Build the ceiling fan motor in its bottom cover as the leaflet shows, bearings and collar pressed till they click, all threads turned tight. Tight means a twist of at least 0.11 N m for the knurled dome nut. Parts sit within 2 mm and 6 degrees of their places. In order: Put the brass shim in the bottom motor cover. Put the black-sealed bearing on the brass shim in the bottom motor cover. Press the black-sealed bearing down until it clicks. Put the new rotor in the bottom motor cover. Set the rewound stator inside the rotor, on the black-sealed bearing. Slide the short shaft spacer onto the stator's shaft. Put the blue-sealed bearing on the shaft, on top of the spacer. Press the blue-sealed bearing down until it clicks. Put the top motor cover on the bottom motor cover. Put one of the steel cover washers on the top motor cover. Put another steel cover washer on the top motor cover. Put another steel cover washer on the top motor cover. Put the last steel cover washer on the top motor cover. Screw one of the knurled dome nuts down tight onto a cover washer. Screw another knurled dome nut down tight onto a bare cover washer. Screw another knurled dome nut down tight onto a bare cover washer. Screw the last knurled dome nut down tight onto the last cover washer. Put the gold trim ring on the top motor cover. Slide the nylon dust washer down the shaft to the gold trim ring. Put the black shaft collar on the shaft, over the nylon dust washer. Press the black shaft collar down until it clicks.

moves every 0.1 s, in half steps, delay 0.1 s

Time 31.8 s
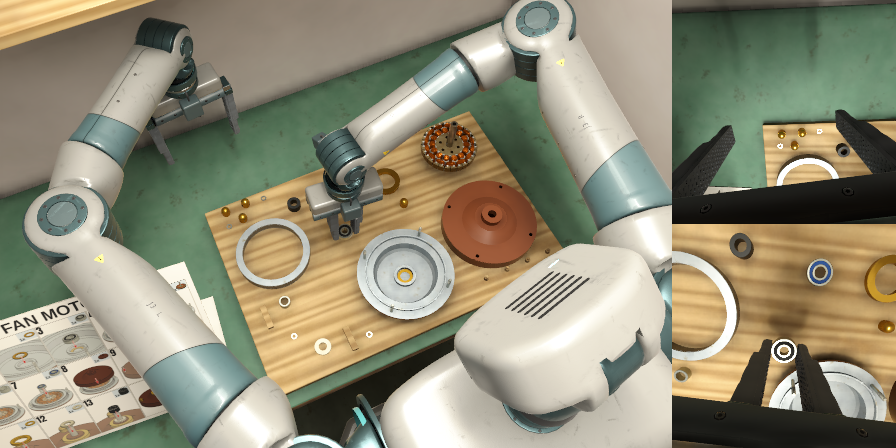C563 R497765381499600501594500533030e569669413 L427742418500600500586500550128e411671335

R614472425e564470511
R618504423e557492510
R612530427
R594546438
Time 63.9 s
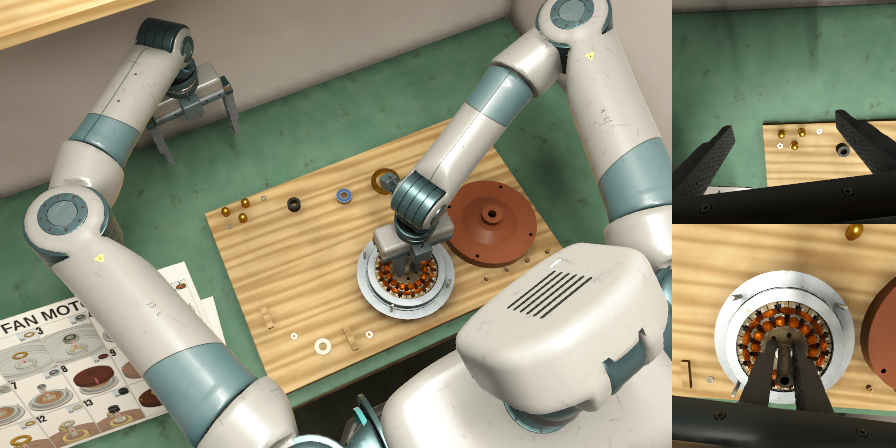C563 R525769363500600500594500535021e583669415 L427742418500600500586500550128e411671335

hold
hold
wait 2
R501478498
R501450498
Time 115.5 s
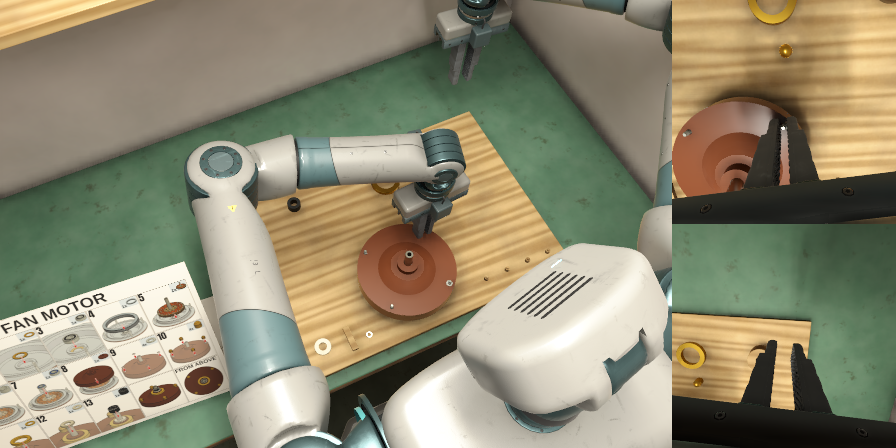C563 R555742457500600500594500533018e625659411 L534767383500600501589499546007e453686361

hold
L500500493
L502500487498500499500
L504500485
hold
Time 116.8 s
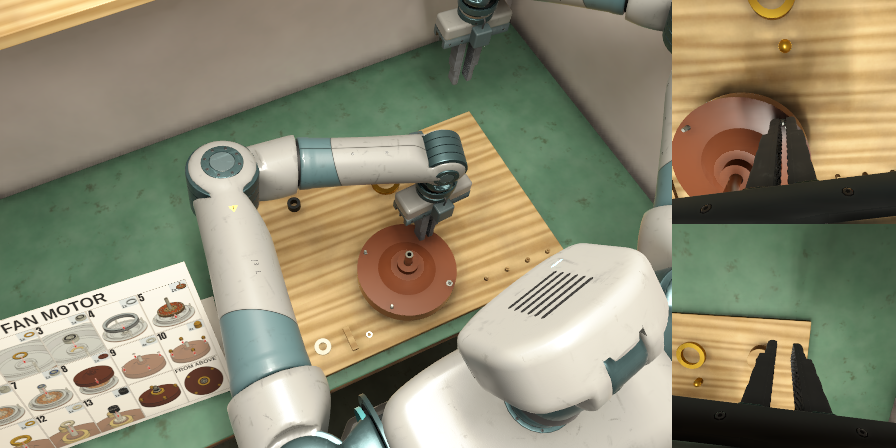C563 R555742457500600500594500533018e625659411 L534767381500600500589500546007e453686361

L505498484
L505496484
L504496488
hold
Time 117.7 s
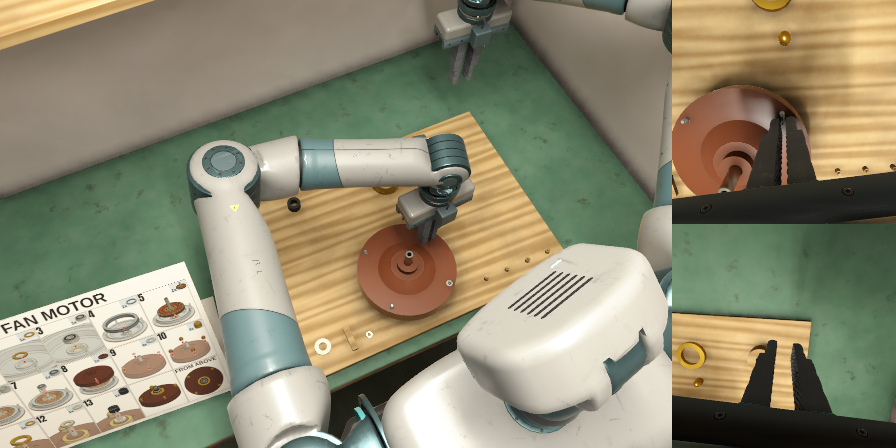C563 R555742457500600500594500533018e625659411 L536767379500600500589500546002e454686361

hold
L498498499
L497482498
L492464501
L462458511
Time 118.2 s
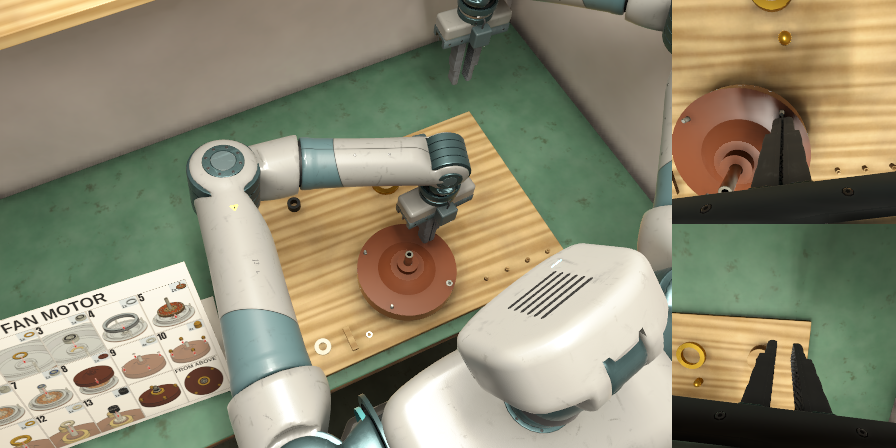C563 R555743457500600500594500533018e625659411 L535766379500600500589500546001e454686361

L430466523
L399484532
L384500538
L380522540
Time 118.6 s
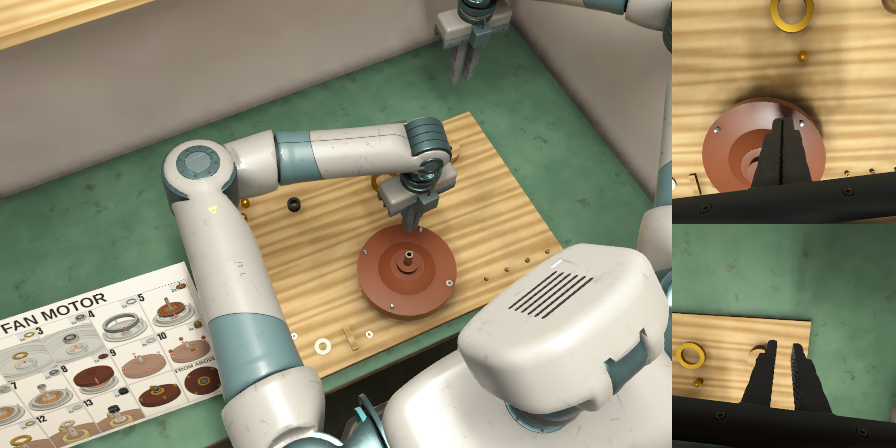C563 R555742457500600500594500533018e625659411 L525760383500600500589500546001e447682359

L387542538e426518459
L410568530e445534466
L434584521e464540475
L462584511
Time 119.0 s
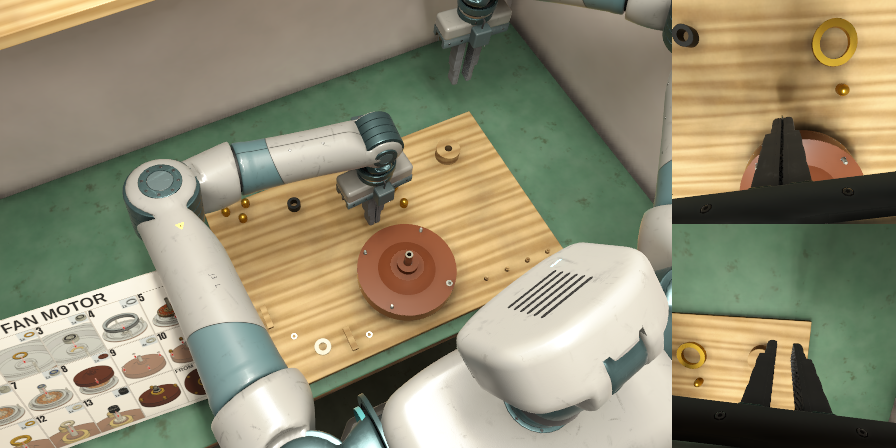C563 R555742457500600500594500533018e625659411 L508767389500600500589500546001e434684353

L480568507
L492548501
L496532499
hold
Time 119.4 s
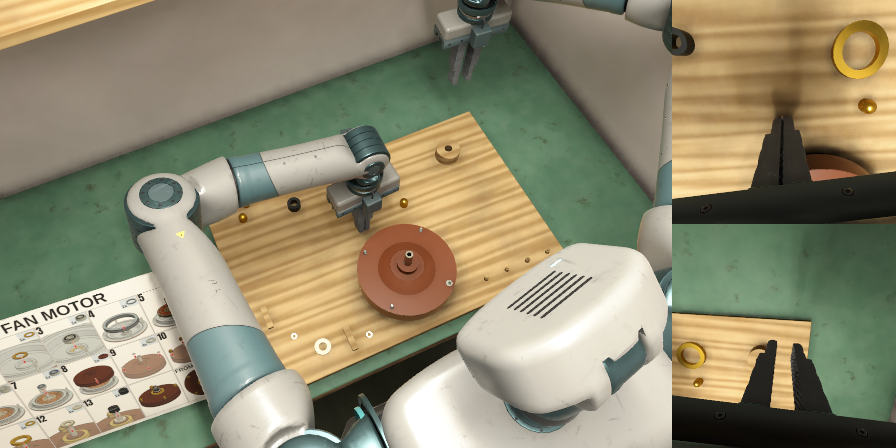C563 R555743457500600500594500533018e625659411 L505777390500600500589500546001e432691351

L500510497
hold
hold
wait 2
L500502497501500498526
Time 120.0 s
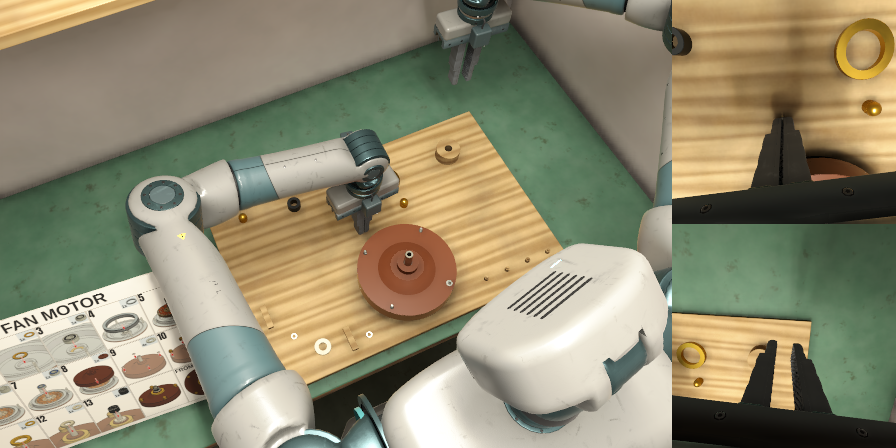C563 R555742457500600500594500533018e625659411 L504779390500600500589500546001e432692351

hold
hold
L501500498500500500500
hold
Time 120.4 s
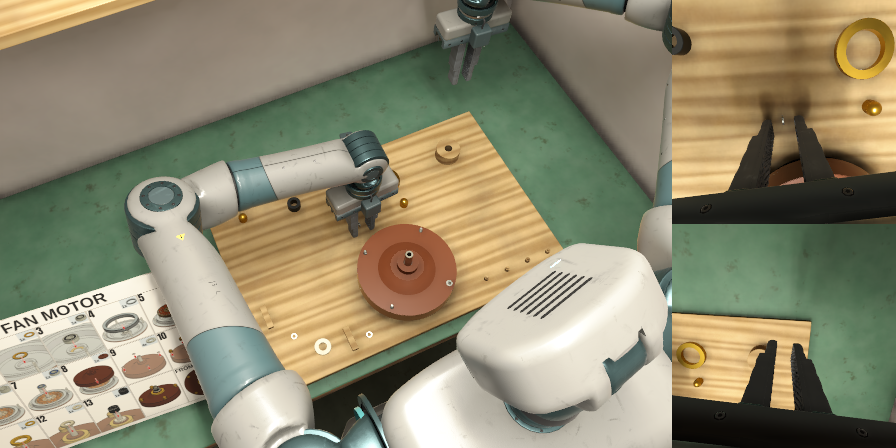C563 R555743457500600500594500533018e625659411 L504779390500600500589500546027e432692350

hold
hold
hold
L490498500500500500494
L480494500
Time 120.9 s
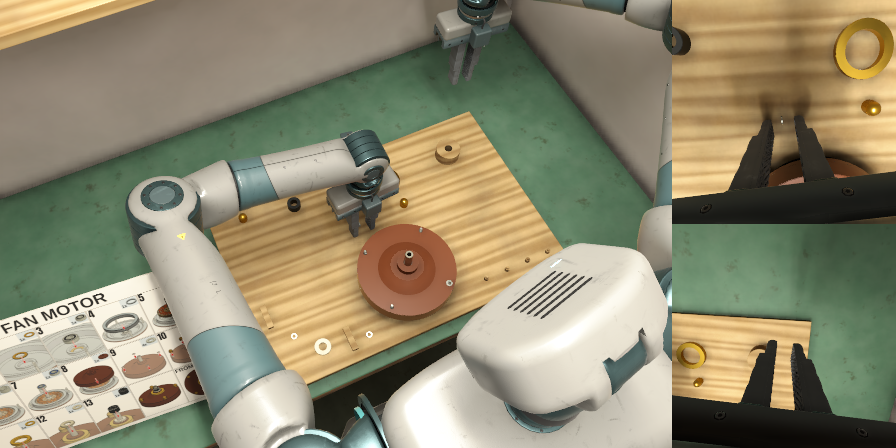C563 R555742457500600500594500533018e625659411 L505779390500600500589500546027e432692351

L476494499
L478492496
L491488498
L502480501
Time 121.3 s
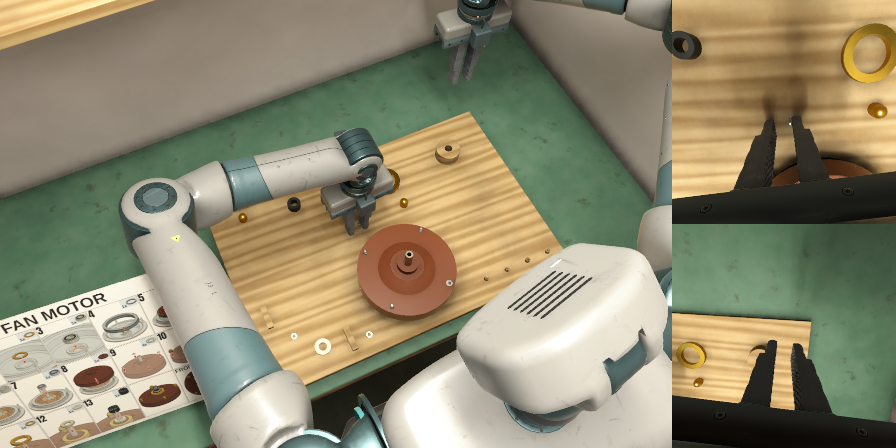C563 R555742457500600500594500533018e625659411 L501778390500600500589500546021e430691349

L508482503
hold
hold
hold
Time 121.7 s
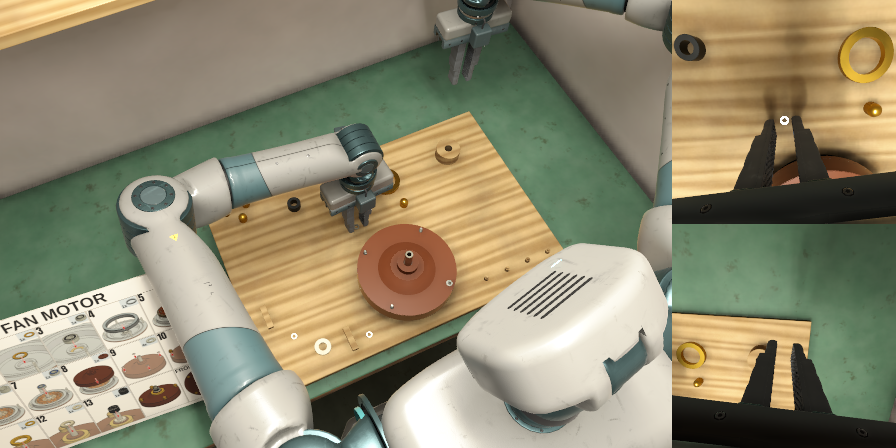C563 R555742457500600500594500533018e625659411 L502776391500600500589500546021e430690350

hold
L497514500
L498526503
L499532502
L500526500
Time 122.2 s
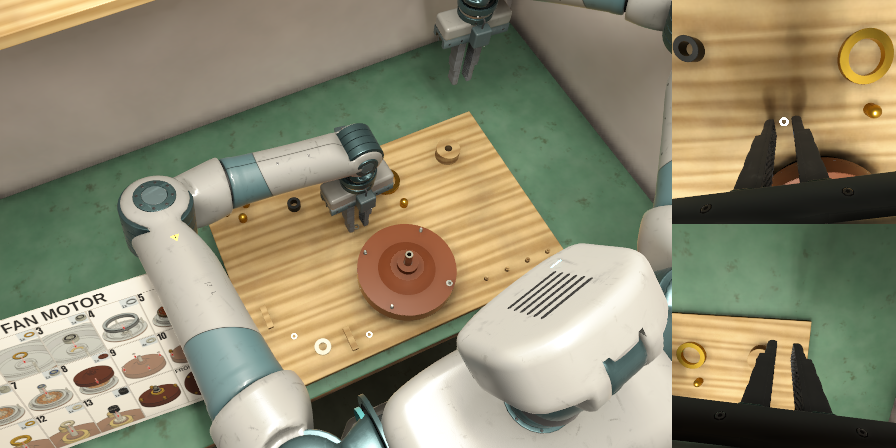C563 R555742457500600500594500533018e625659411 L502777391500600500589500546021e430691350

L498518499
hold
hold
hold
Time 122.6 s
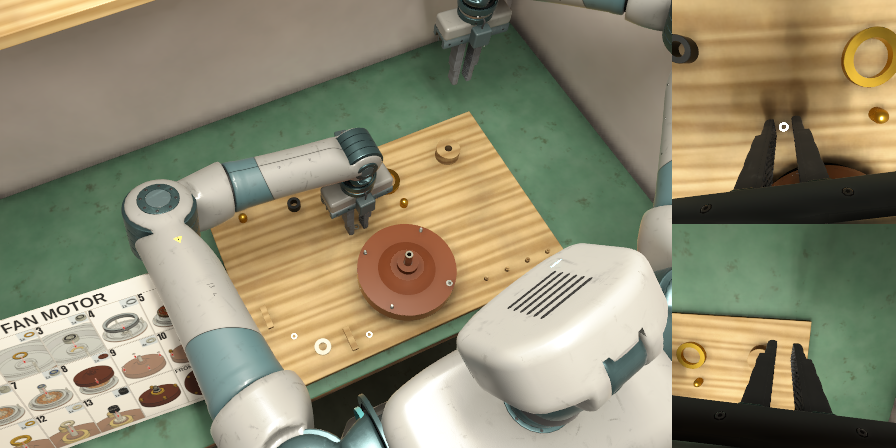C563 R555742457500600500594500533018e625659411 L502780392500600500589500546021e431693349

L498504499500500500497
hold
hold
L500504497500500500497
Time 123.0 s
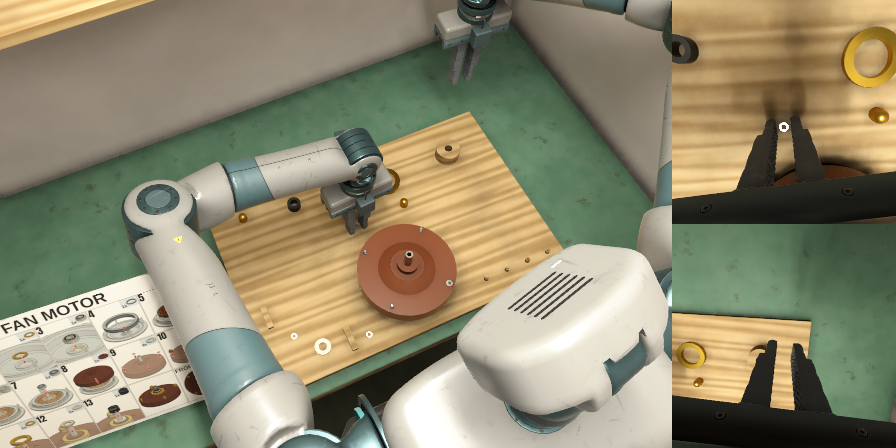C563 R555742457500600500594500533018e625659411 L502780392500600500589500546018e431693349

hold
L500504497500500500497
hold
L500504497500500500497
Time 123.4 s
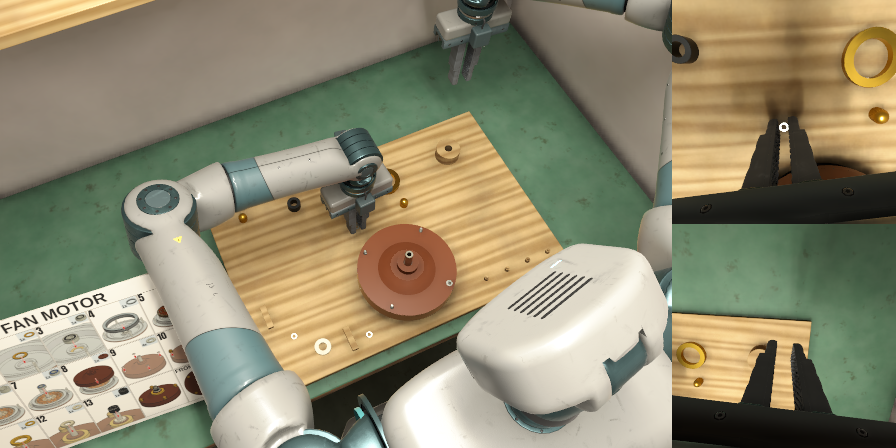C563 R555742457500600500594500533018e625659411 L502780392500600500589500546010e431693349

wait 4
L502480497500500500496
L509454494500500500509
L530422490e514450515
L556404482e531438526
L588406473
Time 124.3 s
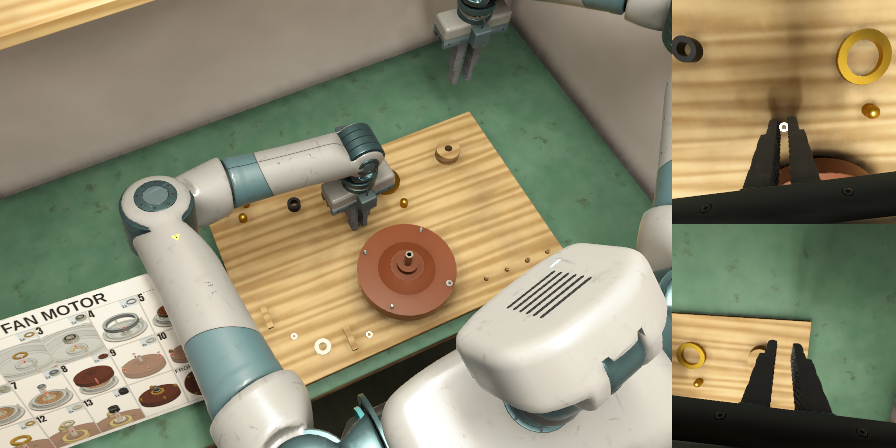C563 R555743457500600500594500533018e625659411 L503775391500600500589500546011e431690350

L610418467
L623438462
L623456462
L604476468
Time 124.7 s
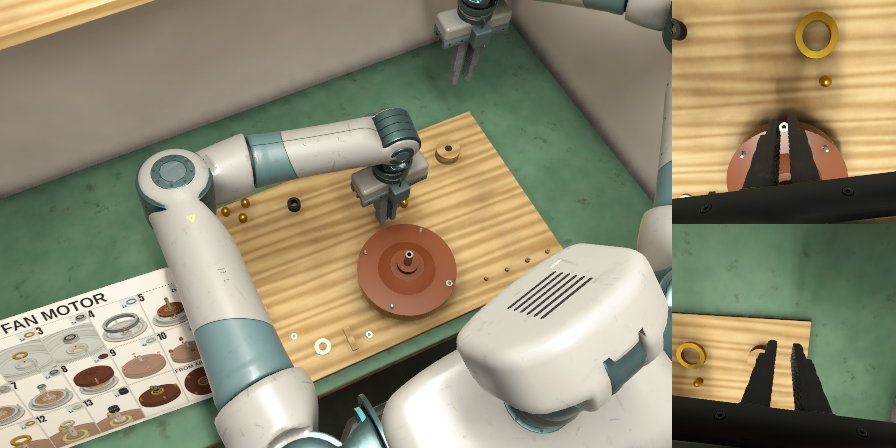C563 R555742457500600500594500533018e625659411 L518761387500600500589500546011e440681356

L578492476
L545502484
L522504491
hold
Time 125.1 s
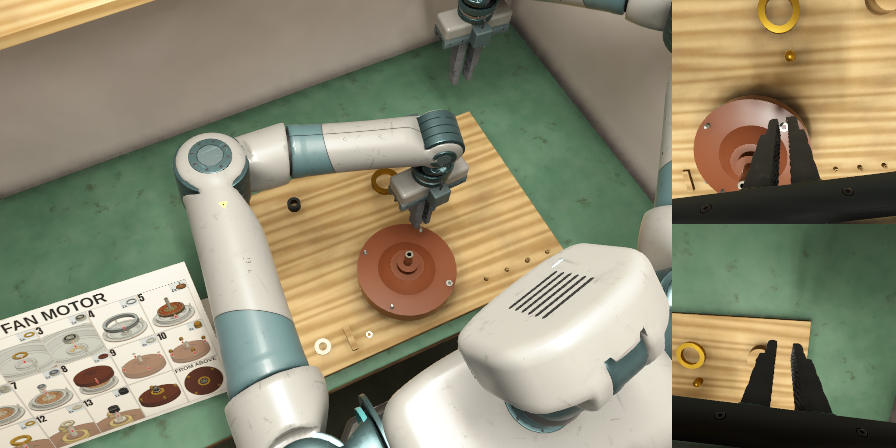C563 R555742457500600500594500533018e625659411 L532758383500600500589500546011e451681361

hold
hold
L500514497
L500528497
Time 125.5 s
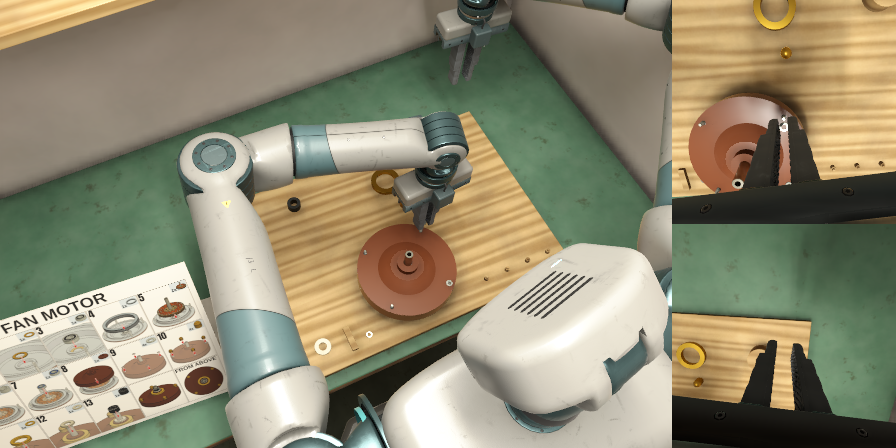C563 R555742457500600500594500533018e625659411 L533758383500600500589500546011e452681361

L500536497
L498534499
L500522500
hold
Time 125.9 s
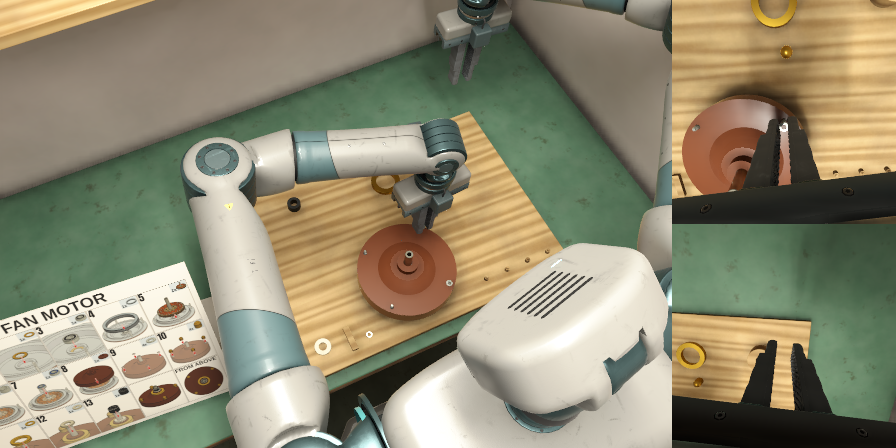C563 R555743457500600500594500533018e625659411 L533763383500600500589500546011e452684361

hold
L500502497
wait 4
L497502498
hold
hold
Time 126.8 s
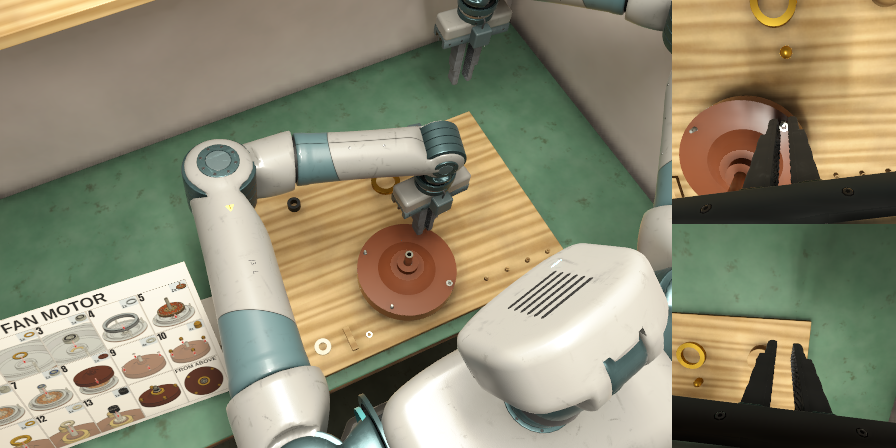C563 R555742457500600500594500533018e625659411 L534764383500600500589500546011e453685361

hold
L500500497
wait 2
L500504497
L500508497
L500512497e506500502
L501514498
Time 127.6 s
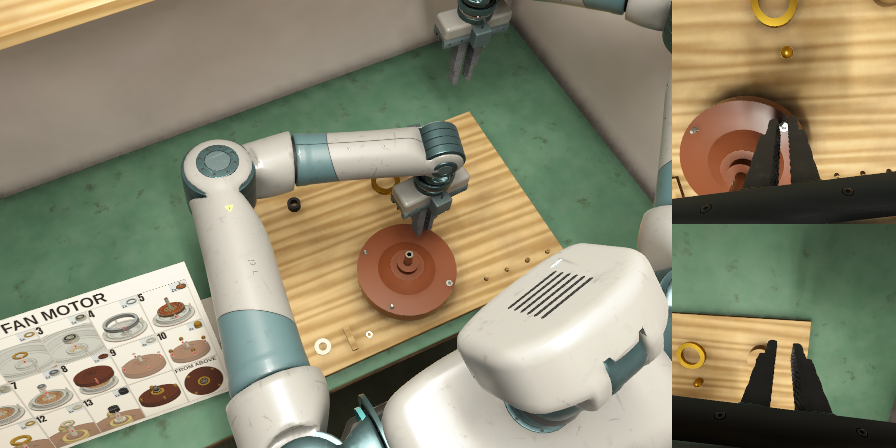C563 R555742457500600500594500533018e625659411 L533764383500600500589500546011e452685361

L500516497
L500518497
hold
hold
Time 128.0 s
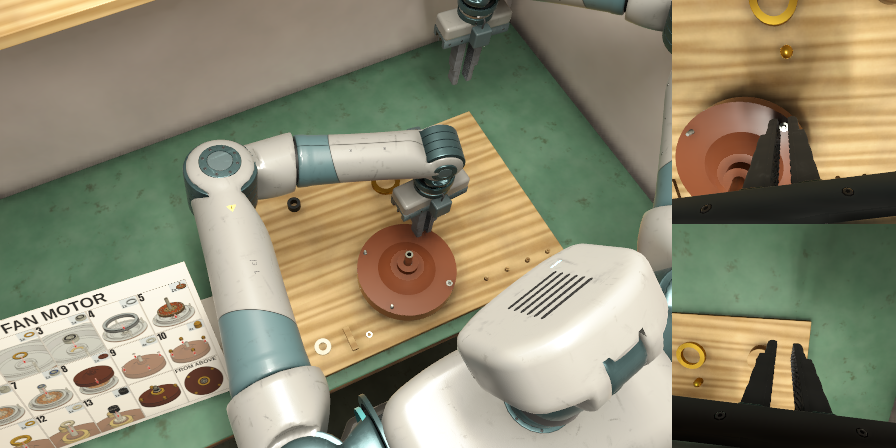C563 R555743457500600500594500533018e625659411 L533767383500600500589500546011e453686361

hold
hold
L498502499502500501510
hold
hold
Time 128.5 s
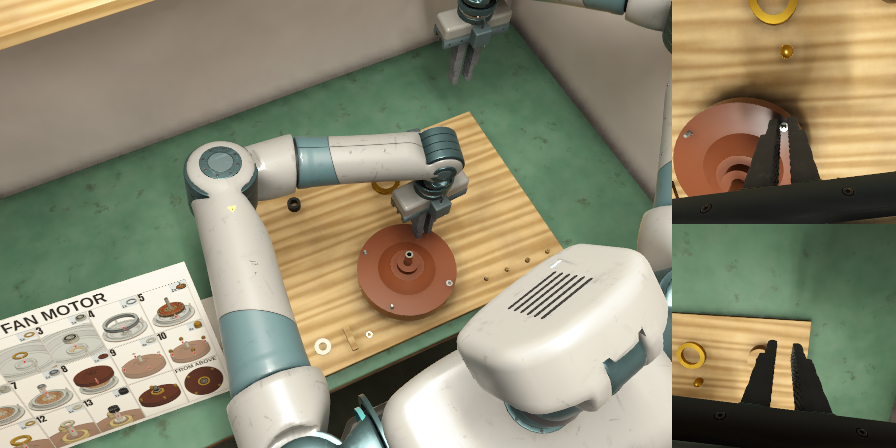C563 R555742457500600500594500533018e625659411 L533767383500600500589500546019e453686361

L500502497500500500500
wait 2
R490502473 L494482498
R480502447 L484462498
R467504410 L452446501
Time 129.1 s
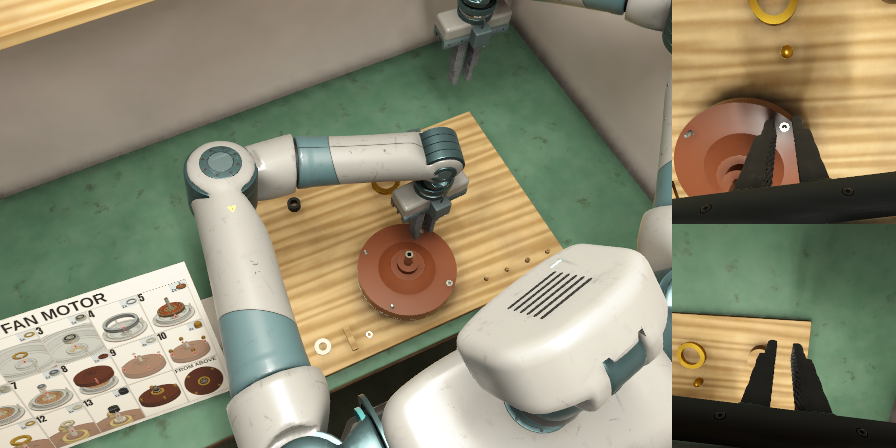C563 R555743457500600500594500533018e625659411 L533767383500600500589500546021e453686361

R456504385 L417444501500498500500
R448506366 L384452501
R445506356e484482501 L369458502
R443508352e475482504 L362466501500498500500
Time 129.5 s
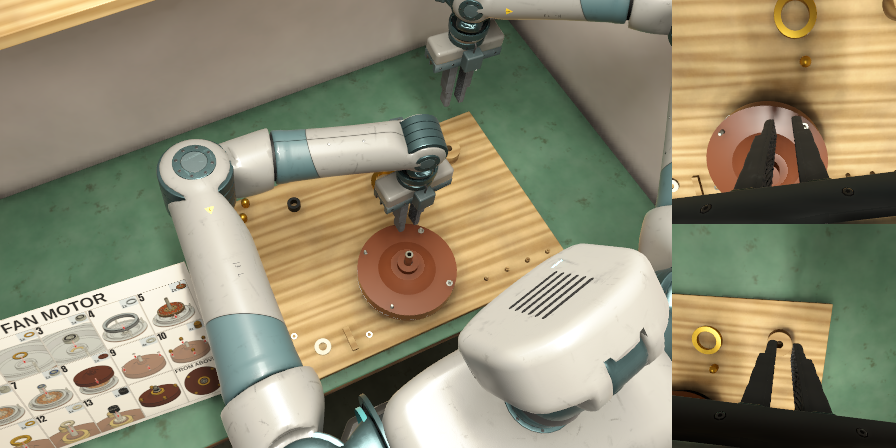C563 R550743444500600501594500533018e626658411 L526760383500600500589500546021e443680357

R444508351e464480505 L359468502
R444508351 L359468502500498500500
R446508352 L358468503500496500500
R444508351 L358468503e409472422
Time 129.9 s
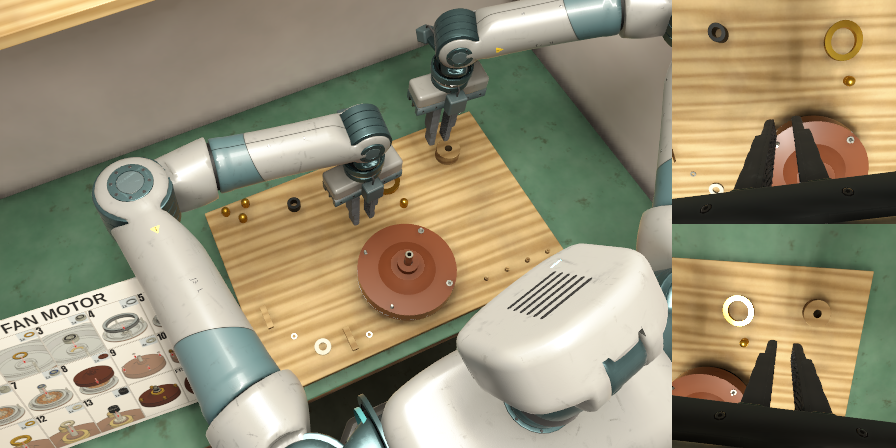C563 R540744419500600501594499533018e621655411 L501753384500600501588499547021e425677347

R446508352e418484509 L358468503
R446508352 L359470502499498502500
R446506352 L360468503
R444510351 L359472502499498502500
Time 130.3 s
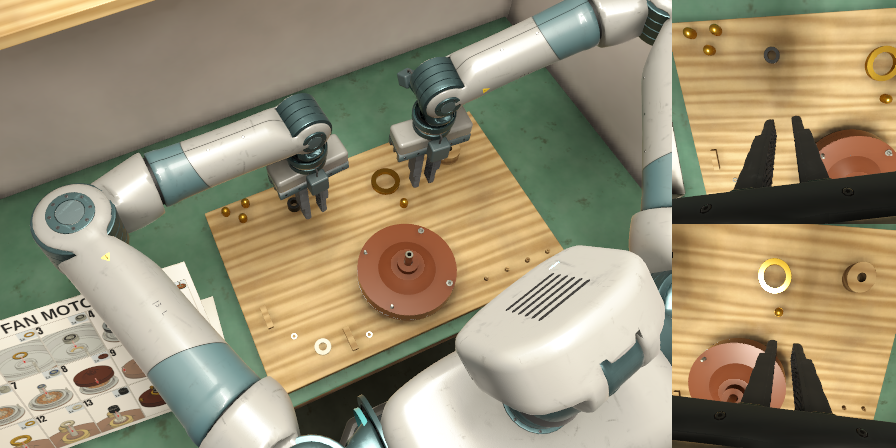C563 R531745396500600501594499533018e610652413 L479748385501600501587499548021e411672334

R446510352 L360470503
R445514354e363496493 L365472504502498501500
R447520353e358500486 L373476503502496501500
R448534356 L397488501
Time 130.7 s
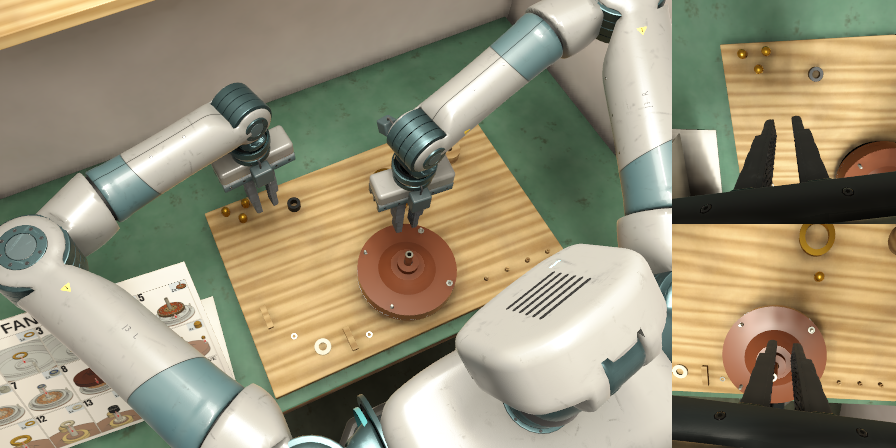C563 R522747373500600501595499533018e590651413 L457743386501600500587500549021e401670322

R451548361 L424500501
R452564367 L457506500
R455578376
R461592388
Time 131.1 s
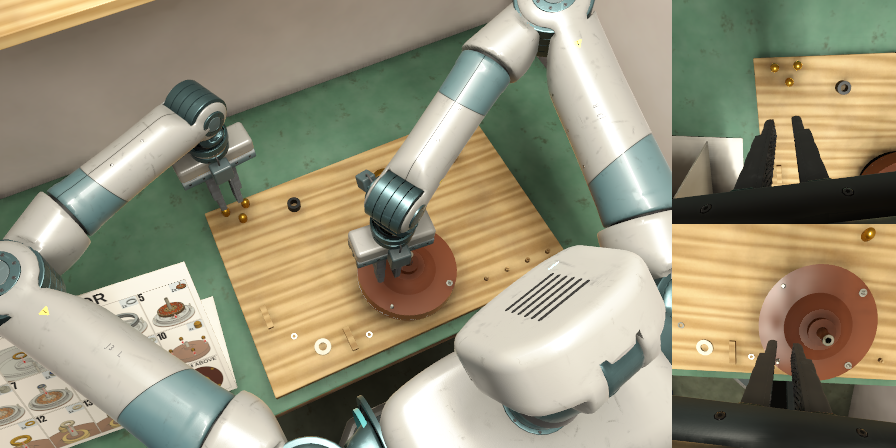C563 R514753351501600501595499533018e566655409 L443742386501600500586499550021e396670315

R468598406e389588465
R479592434e423582473
R487576460e451566478
R496550482e480540493
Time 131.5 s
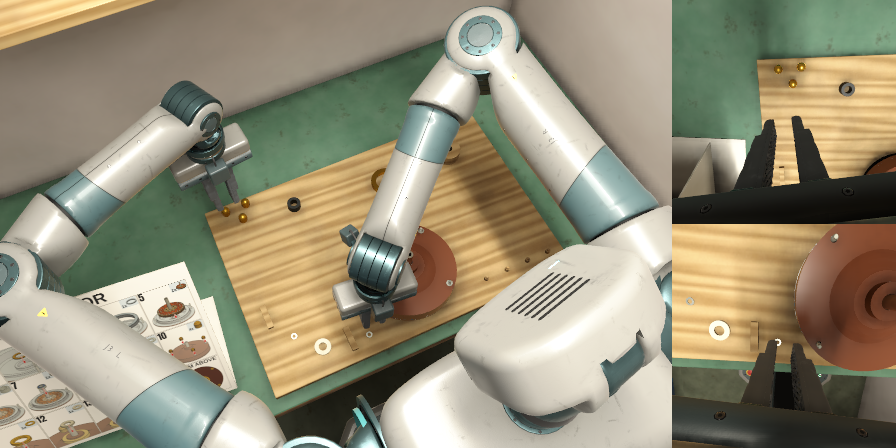C563 R508768336501600501595499533018e546668403 L442742386500600500586500551021e396670315

hold
hold
R501504498
hold
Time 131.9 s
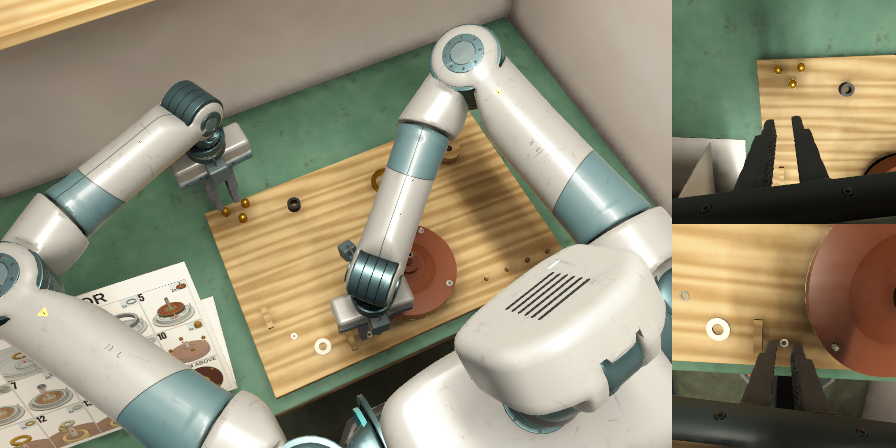C563 R507774334500600500595500533018e543673402 L442742386500600500586500551021e396670315

hold
hold
hold
R504502501 L504500501
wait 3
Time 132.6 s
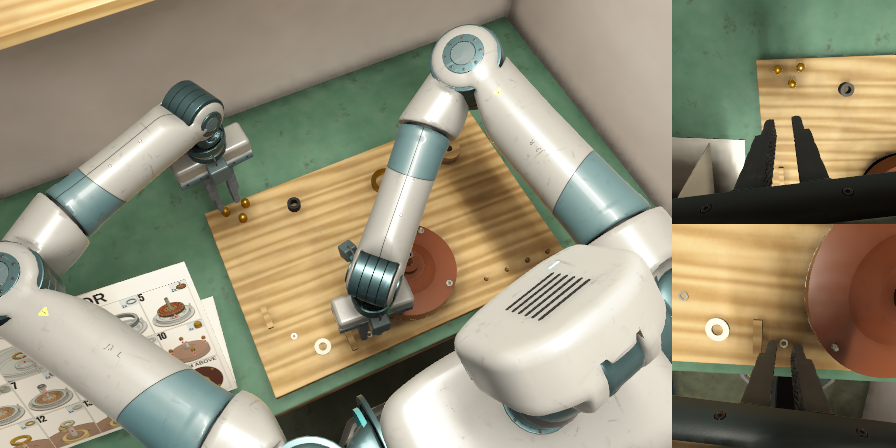C563 R507774334500600500594500533018e543673402 L442742387500600500586500551021e396670315

hold
R501520498
R501536498
R501542498
R500534500
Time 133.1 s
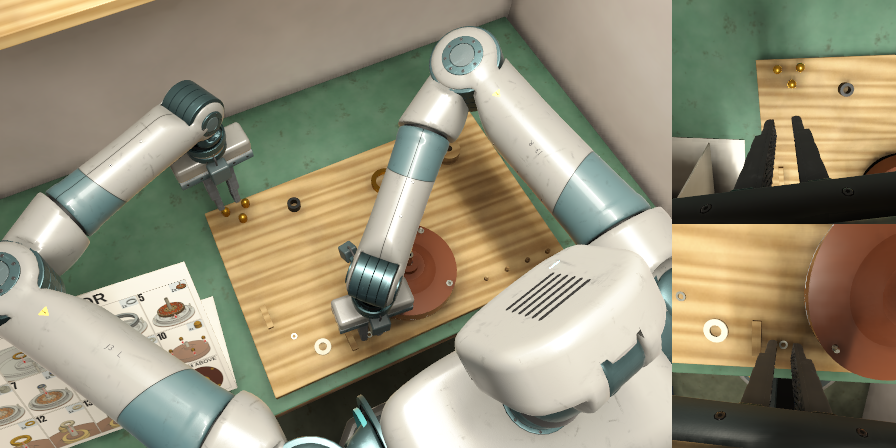C563 R508776334500600500595500533018e543675402 L442742387500600501586500551021e396670315

R500522500
hold
hold
hold
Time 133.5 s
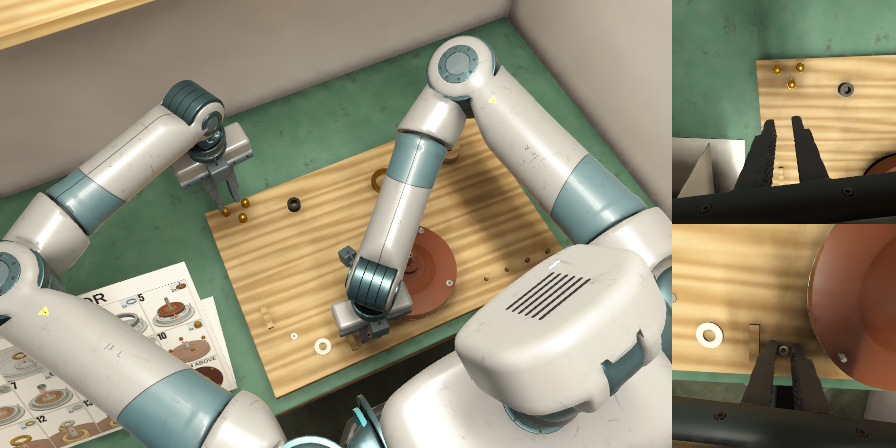C563 R507780334500600500594500533018e543678402 L442742387500600501586500551021e396670315

R501506498500500500497 L501500498
hold
hold
R503506500500500500497
hold
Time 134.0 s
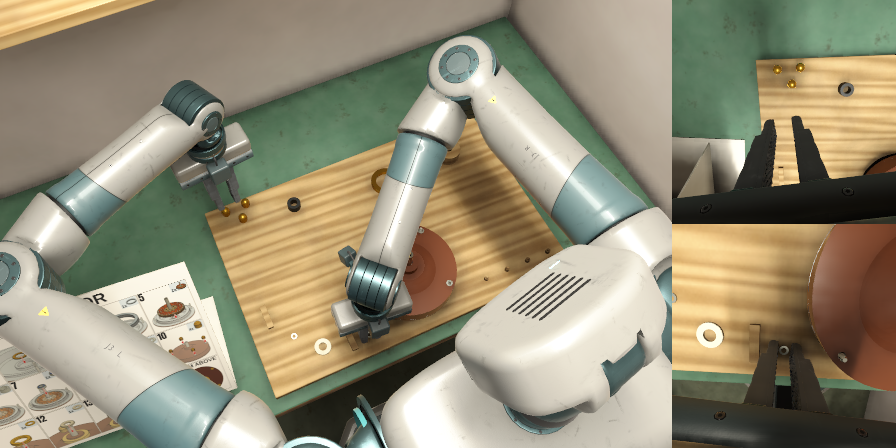C563 R507780334500600500594500533015e543678402 L442742387500600500586500551021e396670315

R503506500500500500497
hold
hold
hold
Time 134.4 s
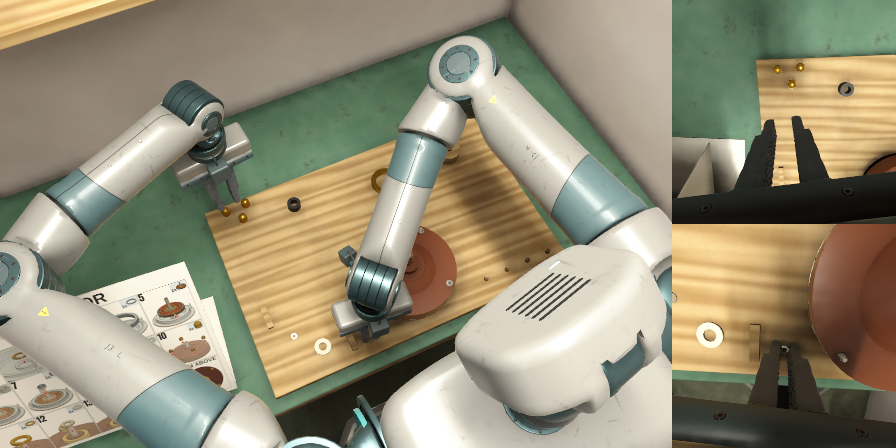C563 R507780334500600500594500533011e543678402 L442742386500600501586500551021e396670315

hold
R503484500
R506458502
R511420508
R522396517
R539392532e565402524
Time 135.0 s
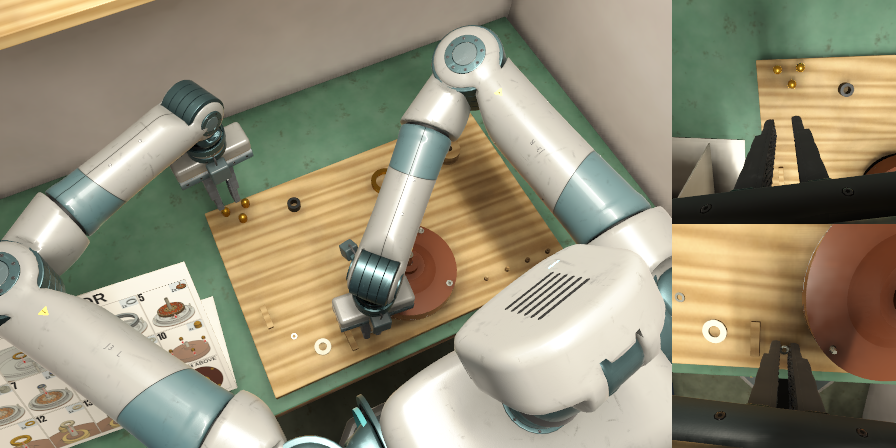C563 R508773335500600500594500533011e545674403 L442742387500600500586500551021e396670315

R553406542e582410527
R555440544
R546472535
R529492522
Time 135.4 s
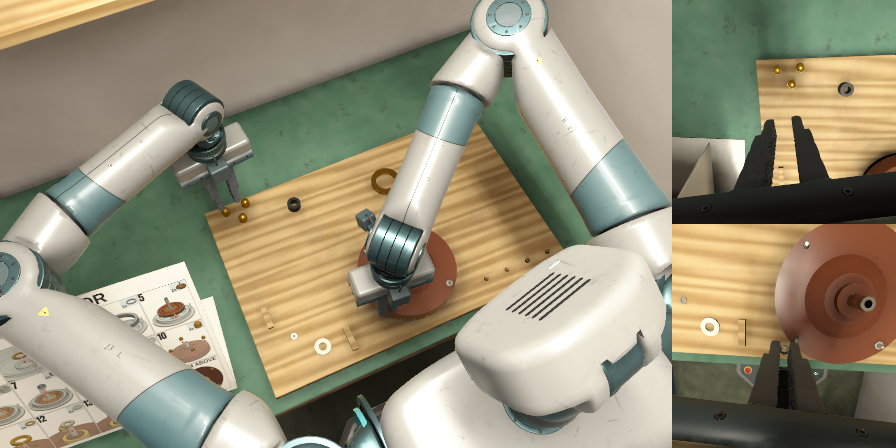C563 R515759341500600500594500533011e556660407 L442742387500600500586500551021e396670315

hold
hold
hold
R503502500
hold
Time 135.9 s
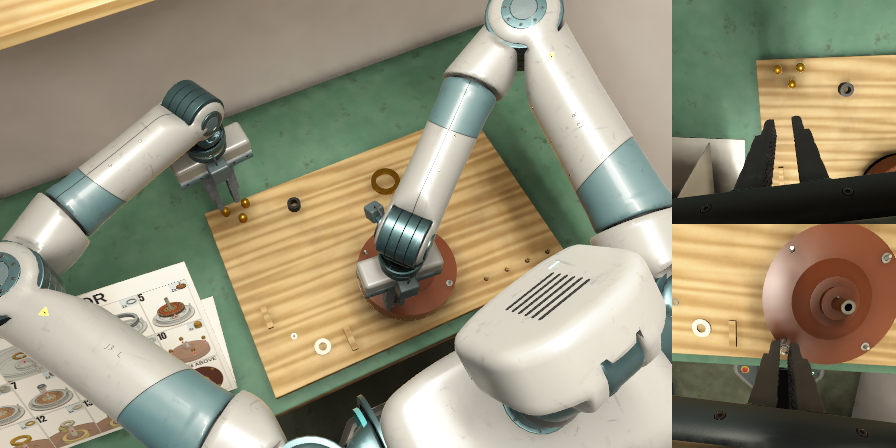C563 R518758343500600500594500533011e561659408 L442742387500600500586500551021e396670315

R503504500
R501514498
R502526497
R502534497
R502534497
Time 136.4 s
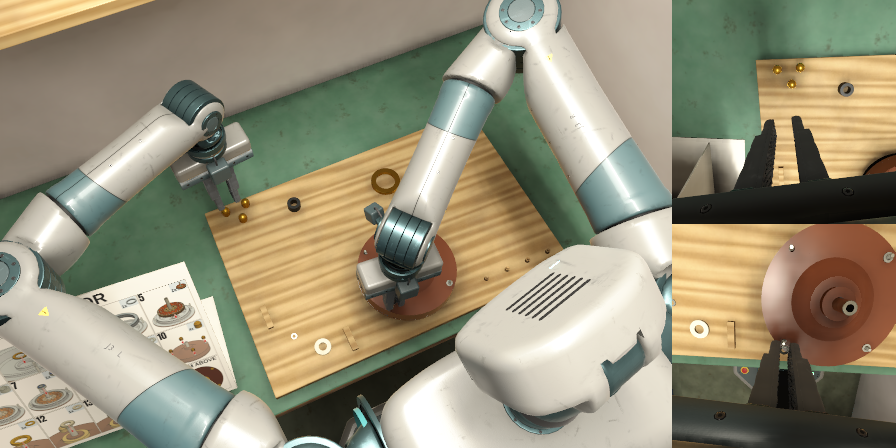C563 R518760343500600500594500533011e560660409 L442742387500600500586500551021e396670315

R501524498
hold
hold
hold
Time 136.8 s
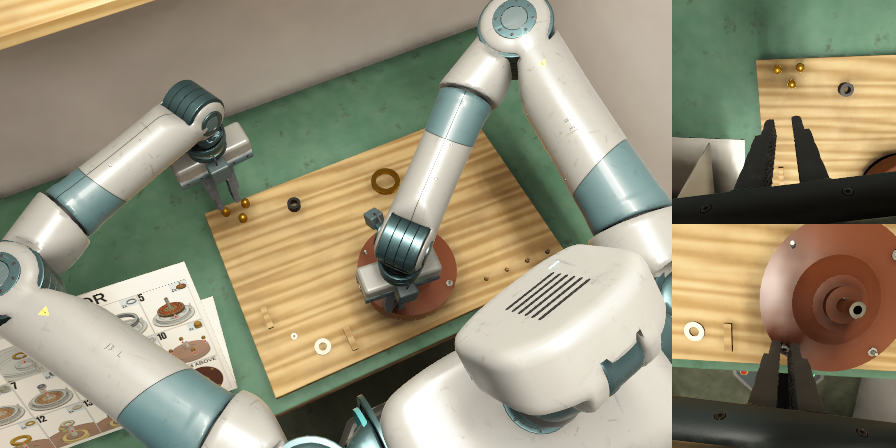C563 R518764343500600500594500533011e559664409 L442742387500600500586500551021e396670315

hold
R501506498
R501508498
R501512498
R501514498
R501518498
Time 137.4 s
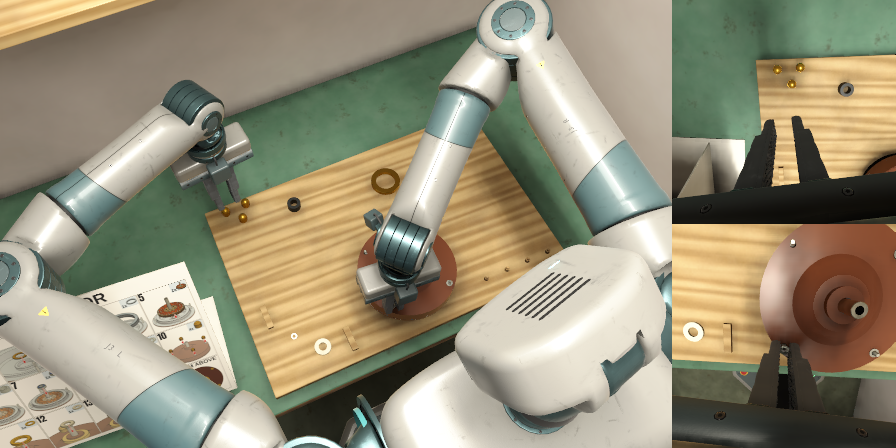C563 R518765343500600500594500533011e559665409 L442742387500600500586500551021e396670315

R501518498
R501514498
hold
hold
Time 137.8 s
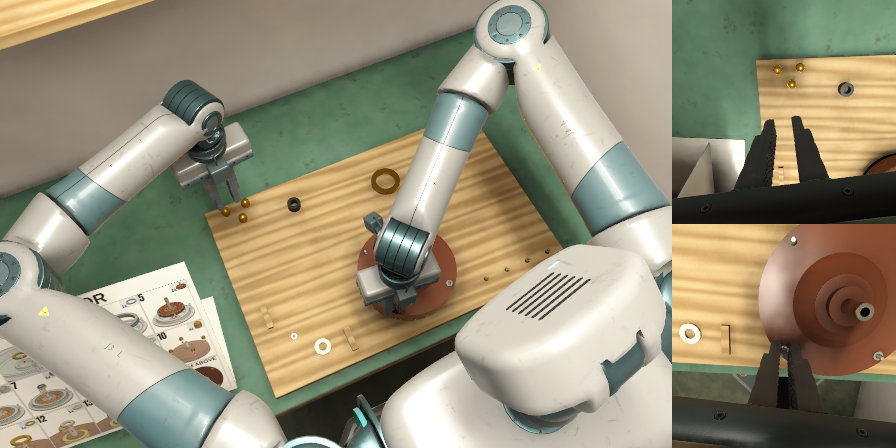C563 R518767343500600500594500533011e559667409 L442742387500600500586500551021e396670315

hold
R501504498500500500510
hold
hold
R501504498
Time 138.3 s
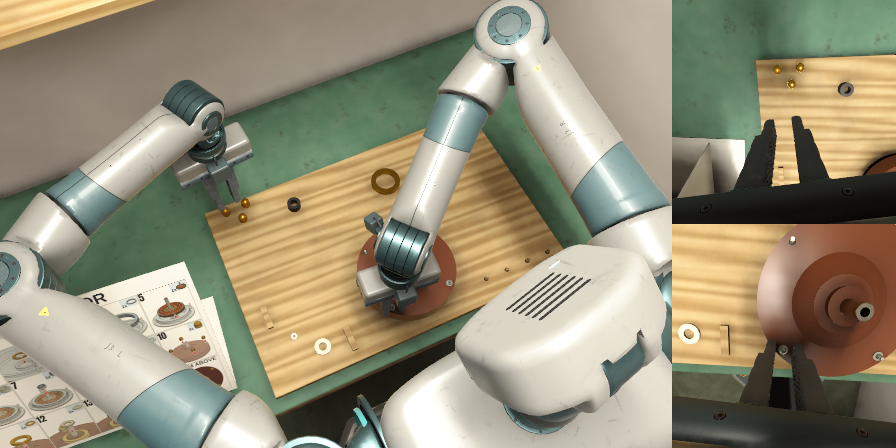C563 R518767343500600500594500533020e559667409 L442742387500600500586500551021e396670315

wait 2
R498482496e498478496
R489462494e495460494
R454460488e467460480
R416474482
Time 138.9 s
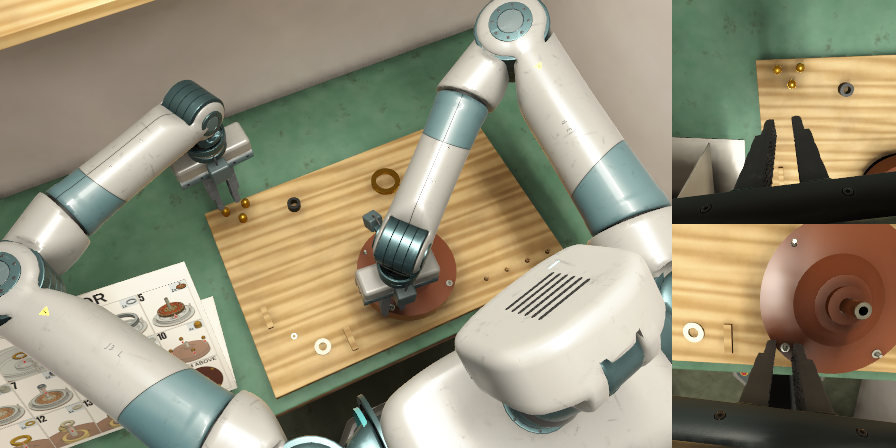C563 R517764343500600500594500533021e558665409 L442742387500600500586500551021e396670315

R385500474
R367518471
R363530470
R363536470e402538444
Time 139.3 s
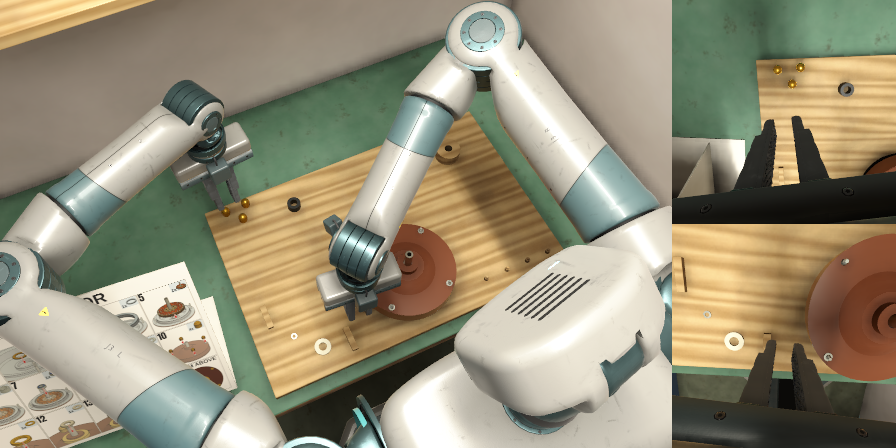C563 R499764339501600500594499533021e547664403 L442742387500600500586500551021e396670315

R367540471e406536439
R377542471e414540441
R402540477
R429536484
